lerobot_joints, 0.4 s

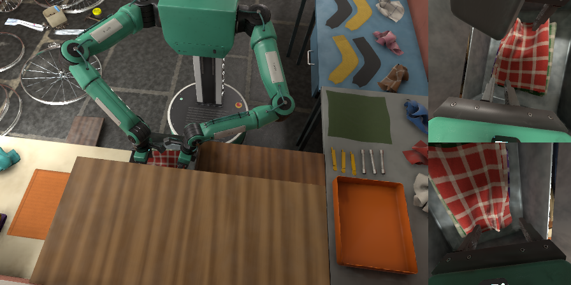R joints 102 27 -125 90 -90 55 -27, 673 -159 62, 21 0 -98, 98 0 21, 86. L joints 73 22 -81 88 65 -67 -26, 678 -8 85, 31 -31 -90, -95 -1 -33, 21. Torso joints 577. Base. Camera 1161 221 1277, -46 -7 -88, -14 99 -1
{"right_j1.pos": 102.5, "right_j2.pos": 27.2, "right_j3.pos": -125.4, "right_j4.pos": 90.2, "right_j5.pos": -89.9, "right_j6.pos": 54.6, "right_j7.pos": -27.0, "right_grip.pos": 78, "left_j1.pos": 72.8, "left_j2.pos": 22.3, "left_j3.pos": -80.9, "left_j4.pos": 88.4, "left_j5.pos": 64.7, "left_j6.pos": -67.0, "left_j7.pos": -26.5, "left_grip.pos": 19, "t1.pos": 577.3, "forward.pos": 0.0, "left.pos": 0.0, "turn_left.pos": 0.0}

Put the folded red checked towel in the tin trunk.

{"right_j1.pos": 103.5, "right_j2.pos": 27.9, "right_j3.pos": -125.3, "right_j4.pos": 91.5, "right_j5.pos": -90.3, "right_j6.pos": 54.9, "right_j7.pos": -26.3, "right_grip.pos": 76, "left_j1.pos": 75.3, "left_j2.pos": 23.8, "left_j3.pos": -77.1, "left_j4.pos": 89.8, "left_j5.pos": 72.9, "left_j6.pos": -71.3, "left_j7.pos": -28.3, "left_grip.pos": 31, "t1.pos": 577.2, "forward.pos": 0.0, "left.pos": 0.0, "turn_left.pos": 0.0}
